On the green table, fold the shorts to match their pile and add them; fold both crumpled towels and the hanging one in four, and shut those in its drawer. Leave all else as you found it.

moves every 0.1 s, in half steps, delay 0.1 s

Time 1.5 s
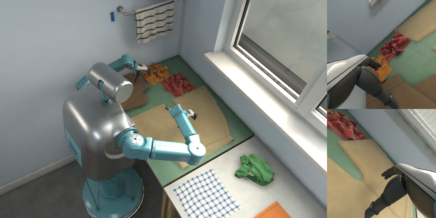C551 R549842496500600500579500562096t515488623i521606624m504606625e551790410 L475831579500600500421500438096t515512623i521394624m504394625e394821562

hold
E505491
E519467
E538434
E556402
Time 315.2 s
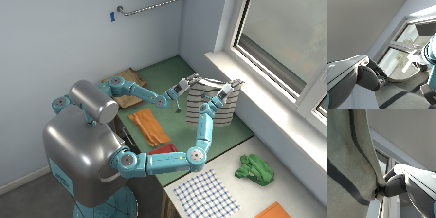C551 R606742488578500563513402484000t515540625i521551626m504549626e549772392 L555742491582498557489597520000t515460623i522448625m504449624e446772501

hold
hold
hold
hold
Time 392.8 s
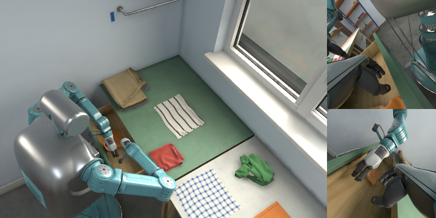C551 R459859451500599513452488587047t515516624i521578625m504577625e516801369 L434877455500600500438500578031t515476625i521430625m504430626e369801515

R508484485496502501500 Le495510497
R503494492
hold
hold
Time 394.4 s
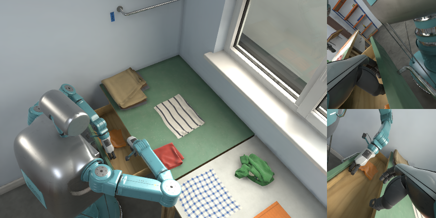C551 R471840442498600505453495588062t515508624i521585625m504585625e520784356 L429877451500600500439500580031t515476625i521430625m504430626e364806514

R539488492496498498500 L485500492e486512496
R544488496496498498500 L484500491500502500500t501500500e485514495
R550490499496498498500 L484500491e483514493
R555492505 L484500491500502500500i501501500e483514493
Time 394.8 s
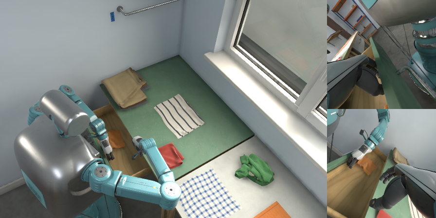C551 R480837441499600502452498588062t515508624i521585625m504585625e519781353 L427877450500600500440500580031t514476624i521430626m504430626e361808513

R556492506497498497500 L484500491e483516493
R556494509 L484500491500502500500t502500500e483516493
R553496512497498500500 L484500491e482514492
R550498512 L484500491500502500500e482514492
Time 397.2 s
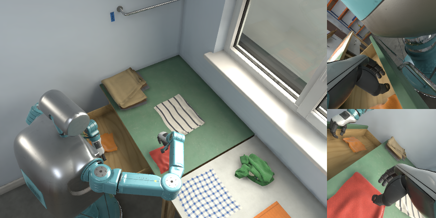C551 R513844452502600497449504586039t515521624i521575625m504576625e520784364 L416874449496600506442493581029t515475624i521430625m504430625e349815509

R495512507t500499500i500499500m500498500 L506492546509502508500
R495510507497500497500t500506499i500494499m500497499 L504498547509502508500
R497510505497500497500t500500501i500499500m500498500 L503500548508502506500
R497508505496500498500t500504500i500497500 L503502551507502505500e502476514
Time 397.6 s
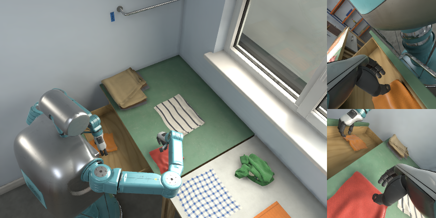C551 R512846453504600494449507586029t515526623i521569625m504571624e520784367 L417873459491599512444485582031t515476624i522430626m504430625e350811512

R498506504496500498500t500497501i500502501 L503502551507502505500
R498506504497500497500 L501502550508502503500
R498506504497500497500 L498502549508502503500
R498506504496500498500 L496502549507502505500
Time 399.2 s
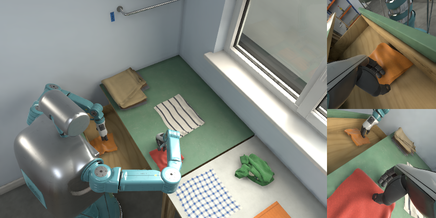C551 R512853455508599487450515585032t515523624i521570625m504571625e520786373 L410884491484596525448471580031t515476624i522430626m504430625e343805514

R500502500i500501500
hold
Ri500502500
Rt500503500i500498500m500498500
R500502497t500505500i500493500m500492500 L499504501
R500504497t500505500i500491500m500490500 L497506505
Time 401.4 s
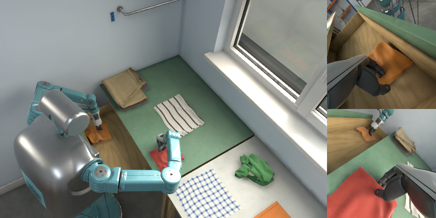C551 R512854454508599487450515585005t516536623i521556625m504557625e520786372 L397884514484596524447471580031t515476624i521430626m504430625e332799514

Rt500499501 L486504523
L489502518
R500502500t500499500
Rt500499500
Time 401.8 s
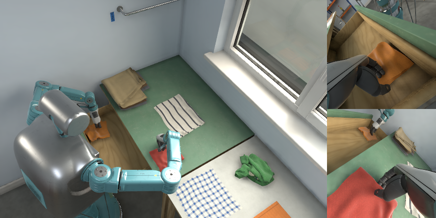C551 R512854454508599487450515585006t515536624i521556625m504557625e520786372 L395884517484596524448471580031t515476624i521430625m504430625e331799514

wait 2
Rt500503499i500498499m500499500 Li500500501
Rt501508497i500495498m500497499
Rt501514495i500491497m500495498
hold
Lm500500501
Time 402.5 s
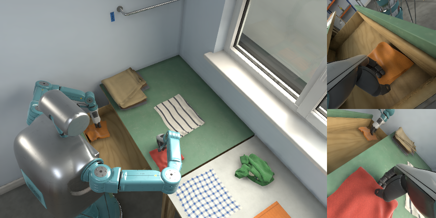C551 R512854454508599487450515585002t515537623i521554624m504555624e520786372 L395884517484596524448471580031t515476624i521430626m504430625e331799514

hold
Li499499500
hold
Lm500500499
Li500499500
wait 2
R501498501 L500496500
R500492500 L501488499
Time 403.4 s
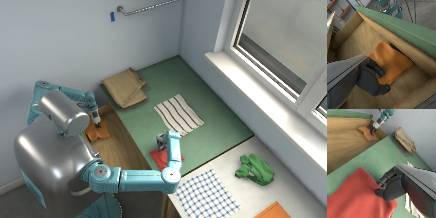C551 R512854454508599487450515585001t515537623i521553624m504554624e520786372 L395884517484596524448471580031t515476624i521430625m504430625e331799514

R501484499 L503478497499500499500
R501478499t501512496 L503470495
R501476499 L505468493497500500500
R501478499 L505470490496500498500
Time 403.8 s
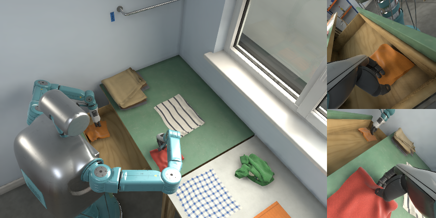C551 R512850454508599487449515585000t516538623i521553624m504554624e520784371 L395879516485596524448472580031t515476624i521430626m504430625e330796514

R503480497 L506470489496498498500
R502482496m501497499 L508470488496498498500
R502482496501500501500 L511470488495498497500
R502482496t501512496i499493498 L511472485495496497500
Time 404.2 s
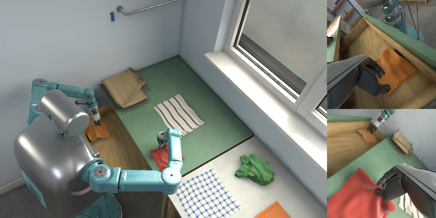C551 R513846453508599487450515585000t516539623i521553624m504554624e521783370 L397873514486597521446475581031t515476624i521430626m504430625e328794514

R500484494501500501500m500496499 L511472485495496497500
R500484494503500503500 L512474484496496496500e498486504
R502488496 L509480486497496497500i500501500
R501494499t501513496i499492497m500495498 L508486491496496498500
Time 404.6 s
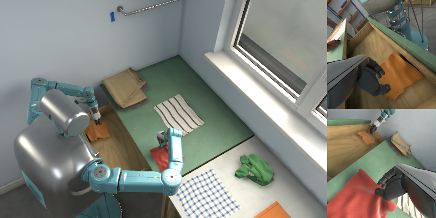C551 R513843452506599489449512585000t516539623i521553625m504554625e521782368 L399867510488598517443479580031t515476624i521430626m504430625e328792514

R500498500 L503494495497498500500
L501498499
Rt501514495
hold
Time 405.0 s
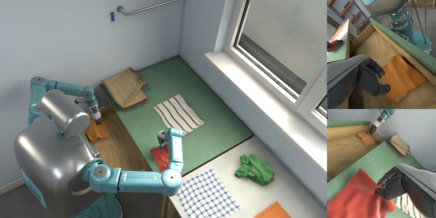C551 R513842452506599489449512585000t515539624i520553625m504554625e521782368 L400866510488598516442480579031t515476624i521431625m504430625e328792515

hold
R502494496503500500500
R503486492
R505478488
R509472486501500501500
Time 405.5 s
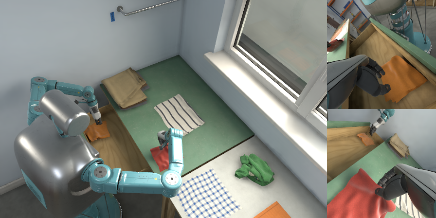C551 R514840450506599490449511585000t515539624i520553625m504554625e521781365 L400866510488598516442480579031t515476624i521431625m504430625e328792515

R509468484503500503500
R510464481504500502500e499484474
R510464481e499480477
R508464482501500501500
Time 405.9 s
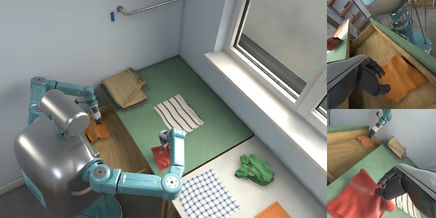C551 R516832447505600493449508586000t515539624i520553625m504554625e521778360 L400866510488598516442480579031t515476624i521431625m504430625e328792514

R507466483503500503500
R507464483
R505462482501500501500
R504462483
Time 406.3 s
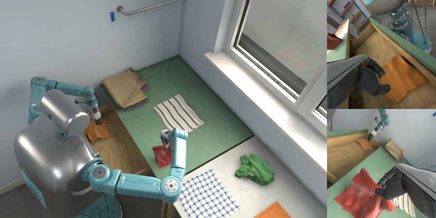C551 R517825443503600495449506586000t515539624i520553625m504554625e520776356 L400866510488598516442480579031t515476624i521431625m504430625e328792514

R502466485501500501500
R502468487
R502474487
R501480492
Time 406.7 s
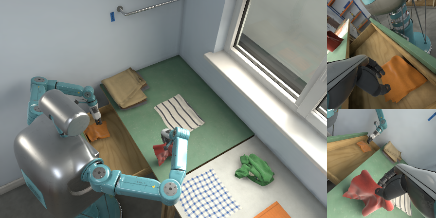C551 R517818440503600495449505586000t515539624i520553625m504554625e520774353 L400866510488598516442480579031t515476624i521431625m504430625e328792514

hold
hold
R500500500
hold
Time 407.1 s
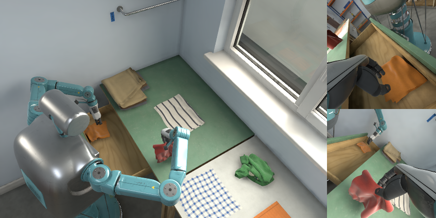C551 R517817440503600495449506586000t515539624i520553625m504554625e520774353 L400866510488598516442480579031t515476624i521431625m504430625e328792514

hold
hold
hold
hold
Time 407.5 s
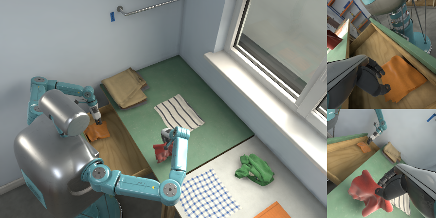C551 R517817440503600495449506586000t515539624i520553625m504554625e520774353 L400866510488598516442480579031t515476624i521431625m504430625e328792514

hold
hold
hold
hold
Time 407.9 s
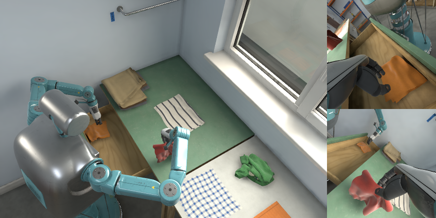C551 R517817440503600495449506586000t515539624i520553625m504554625e520774353 L400866510488598516442480579031t515476624i521431625m504430625e328792514

hold
hold
hold
hold
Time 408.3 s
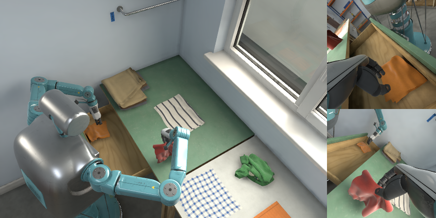C551 R517817440503600495449506586000t515539624i520553625m504554625e520774353 L400866510488598516442480579031t515476624i521431625m504430625e328792514

hold
hold
hold
hold
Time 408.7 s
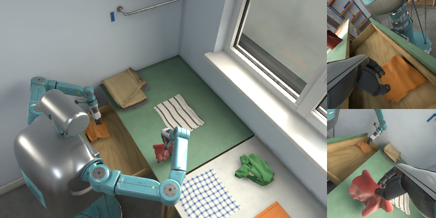C551 R517817440503600495449506586000t515539624i520553625m504554625e520774353 L400866510488598516442480579031t515476624i521431625m504430625e328792514

hold
hold
hold
hold
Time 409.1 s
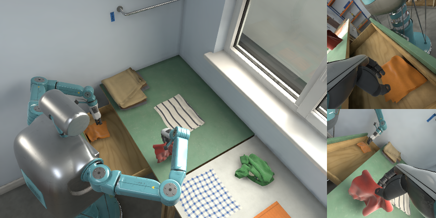C551 R517817440503600495449506586000t515539624i520553625m504554625e520774353 L400866510488598516442480579031t515476624i521431625m504430625e328792514

R490498498
R476496494499500499500
R462494491497500497500
R453494489495500497500
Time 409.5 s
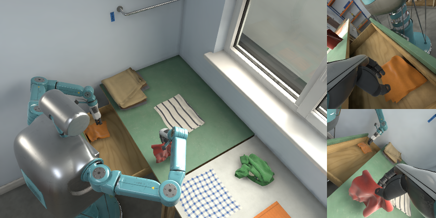C551 R513816439504600494449507586000t515539624i520553625m504554625e520773352 L400866510488598516442480579031t515476624i521431625m504430625e328792514

R445496490492500497500
R441498488492500497500
R438498488492500497500e500486500
R438498488492500497500
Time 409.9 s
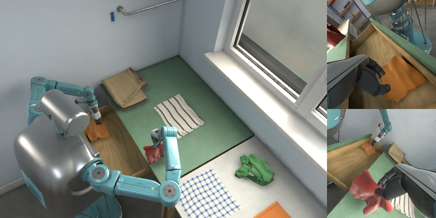C551 R501815436507599489450513585000t515539624i520553625m504554625e519771351 L400866510488598516442480579031t515476624i521431625m504430625e328792514

R440498489492498497500
R438500488492498497500
R436502488490500495500
R431506489490500495500
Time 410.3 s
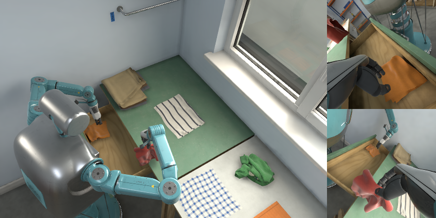C551 R488815433510598482450520584000t515539624i520553625m504554625e520770355 L400866510488598516442480579031t515476624i521431625m504430625e328792514

R428510489490500495500
R428514489490500495500
R434516489490500495500
R442518492490500495500e501488552
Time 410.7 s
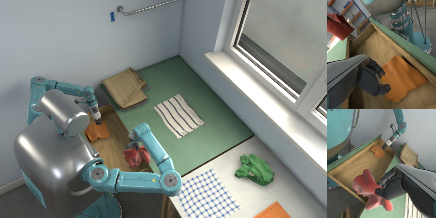C551 R473818430515596476451528582000t515539624i520553625m504554625e521768364 L400866510488598516442480579031t515476624i521431625m504430625e328792514

R456520493493500495500
R469524495496500498500
R478536496497500500500
R483550496497500500500
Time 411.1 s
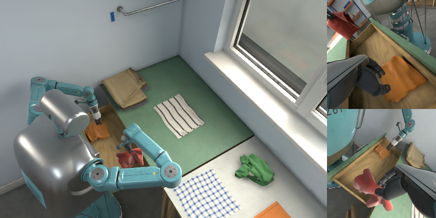C551 R466824428517594472452533581000t515539624i520553625m504554625e521769371 L400866510488598516442480579031t515476624i521431625m504430625e328792514

R488560495
R490568495499500499500
R493570498
R494568502
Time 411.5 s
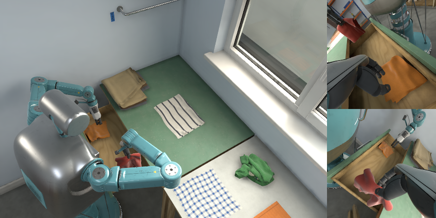C551 R464837428517594470452534581000t515539624i520553625m504554625e521777374 L400866510488598516442480579031t515476624i521431625m504430625e328792514

R497568503e497534508
R498566504
R495554510
R489540518
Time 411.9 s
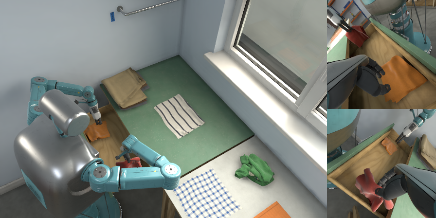C551 R463851429517594470452534581000t515539624i520553625m504554625e520784376 L400866510488598516442480579031t515476624i521431625m504430625e328792514

R480526534
R470514548
R469506552
R472504546
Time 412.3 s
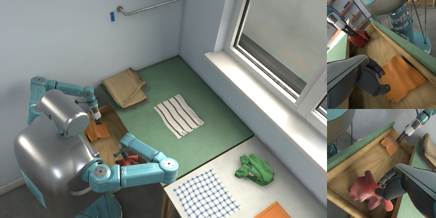C551 R458855438518594470452535581000t515539624i520553625m504554625e517788388 L400866510488598516442480579031t515476624i521431625m504430625e328792514

R477502537
R483502526
R492500515
hold
